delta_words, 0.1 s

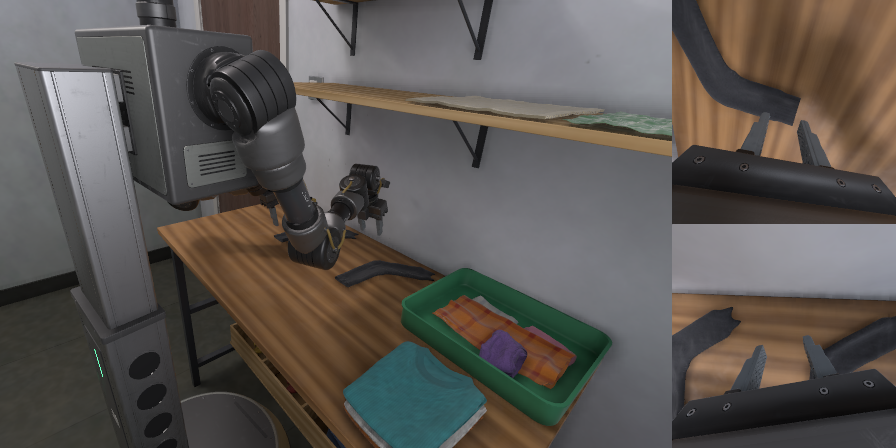R 141 490 1060, 21 93 30, 83 -1 -55, 52. L -163 504 1131, 13 98 11, -73 17 -66, 40. Base. Camera 585, 2 41 91, 100 -5 0

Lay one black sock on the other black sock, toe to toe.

R left 20 down 9 away 43 tipnear 1 ccw 1 tipleft 1 L left 3 down 7 away 1 tipnear 1 tipleft 1 B500500500
